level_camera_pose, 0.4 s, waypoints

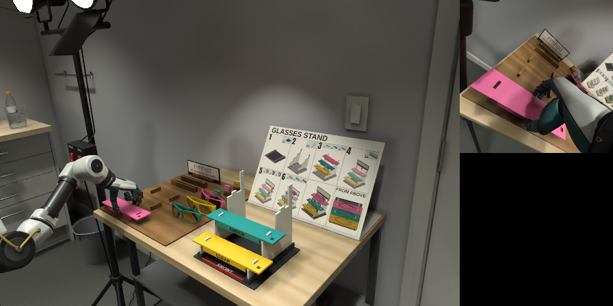R -394 549 1102, 4 100 4, 67 -5 74, 53, tips 15 11 124, 24 80 125, 7 80 125, -10 40 58, -21 40 52. Base. Camera 582, -2 31 95, 100 5 0
R401637526504600504567495574053t500500500i500500500m500500500r500500500l500500500 B500500500

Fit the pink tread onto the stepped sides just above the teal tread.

R407623525503600502564497577039t501515498i500492499m500493499r499501499
